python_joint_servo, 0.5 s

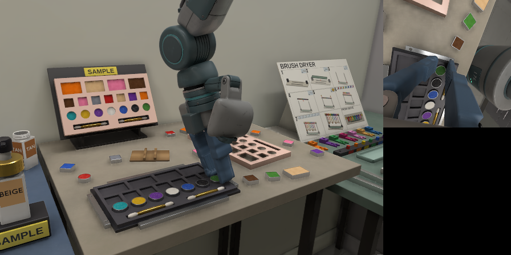R joints 20 20 122 -14 53 -78, 369 -172 26, -30 -9 -95, -89 39 24, 21. Torso joints 121. Base. Camera 132 315 291, 51 -80 -31, -84 -55 2
arm.servo_j([0.348, 0.351, 2.132, -0.236, 0.930, -1.359])
arm.gripper.move(0.021)
torso.move(0.121)
base.move(0.000, 0.000, 0.000)

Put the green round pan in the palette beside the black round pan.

arm.servo_j([0.349, 0.353, 2.128, -0.235, 0.932, -1.361])
arm.gripper.move(0.036)
